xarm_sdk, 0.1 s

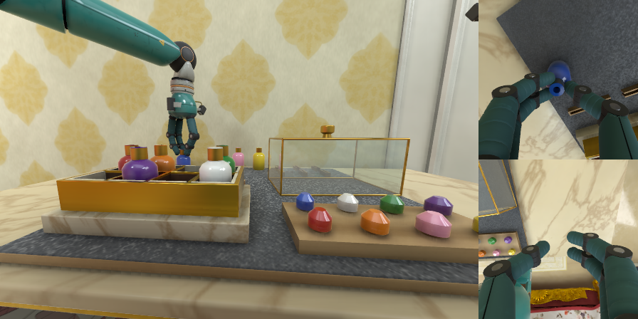R 454 -377 1018, -2 -1 -100, 0 -100 1, 21, tips 0 -19 145, 12 19 146, -12 19 147. L 616 204 883, 3 5 -100, -49 -87 -6, 12, tips 0 16 146, 12 -12 147, -12 -13 147. Base. Head 5 8. Camera 181 8 918, 99 9 -14, 9 -100 0
right.set_servo_cartesian([454.4, -377.3, 1018.5, 179.2, 0.9, -0.1])
right.set_gripper_position(143)
right.move_thumb(0.0, -19.4, 145.0)
right.move_index(11.5, 19.0, 146.4)
right.move_middle(-11.5, 18.9, 146.9)
left.set_servo_cartesian([615.6, 203.9, 883.4, -176.7, -0.4, -29.7])
left.set_gripper_position(78)
left.move_thumb(0.0, 16.0, 145.5)
left.move_index(11.5, -12.2, 146.7)
left.move_middle(-11.5, -13.0, 146.6)
base.move(0.0, 0.0, 0.0)
head.move(5.0, 8.0)

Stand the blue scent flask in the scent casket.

right.set_servo_cartesian([454.4, -377.4, 1018.4, 179.2, 0.9, -0.1])
right.set_gripper_position(144)
right.move_thumb(0.0, -19.5, 144.9)
right.move_index(11.5, 19.1, 146.4)
right.move_middle(-11.5, 19.0, 146.8)
left.set_servo_cartesian([615.6, 203.9, 884.4, -176.7, -0.4, -29.7])
left.set_gripper_position(0)
left.move_thumb(0.0, 5.0, 141.5)
left.move_index(11.5, -8.2, 143.7)
left.move_middle(-11.5, -4.0, 143.6)
base.move(0.0, -0.1, 0.0)
head.move(4.9, 8.0)
